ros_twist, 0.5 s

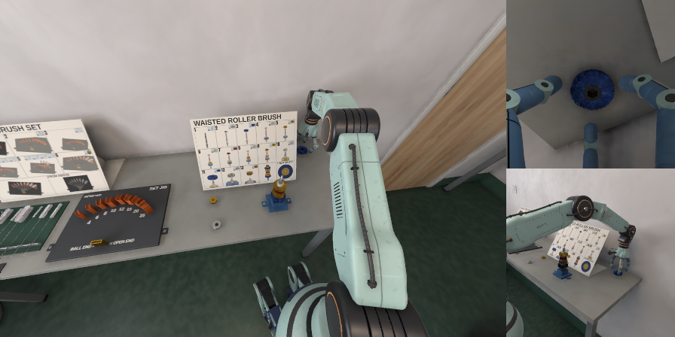R 571 -293 34, -1 0 -100, 95 30 -1, 73, tips 0 -44 146, 38 22 147, -39 23 146. Base. Camera 49 183 634, 60 -22 -77, -35 -94 0

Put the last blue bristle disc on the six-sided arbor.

twist: {linear: {x: -0.001, y: 0.003, z: -0.027}, angular: {x: 0.00, y: 0.00, z: 0.00}}
gripper: {position: 0.073}
thumb: {thumb_x: 0.000, thumb_y: 0.000, thumb_z: 0.000}
index: {index_x: 0.000, index_y: 0.000, index_z: 0.000}
middle: {middle_x: 0.000, middle_y: 0.000, middle_z: 0.000}
cmd_vel: {linear: {x: 0.000, y: 0.000}, angular: {z: 0.000}}
